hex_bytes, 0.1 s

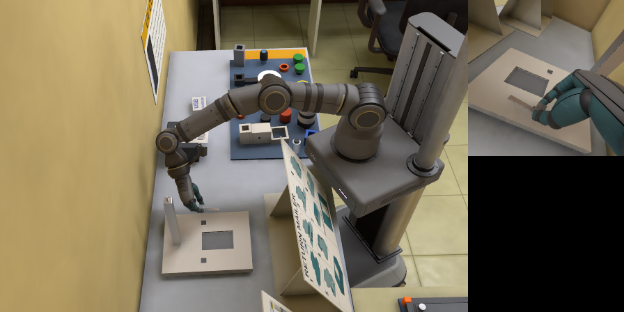R -128 1152 783, 42 91 1, -9 5 -99, 2, tips 12 30 104, 13 51 105, 6 38 53. Base. Camera 1225, -2 76 64, 100 3 0

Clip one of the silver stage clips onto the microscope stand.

7FC84382D7E27DA79FFFF800800800800800800800800800800800800
